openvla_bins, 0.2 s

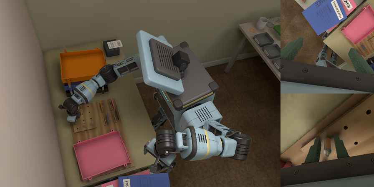R -441 188 1724, -8 55 83, 13 -82 56, 32. L 72 284 1073, -9 55 83, -78 -56 28, 110. Base. Camera 1611, 8 -55 -83

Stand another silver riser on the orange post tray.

128 128 128 128 128 128 3 128 128 128 128 128 128 255 128 128 128
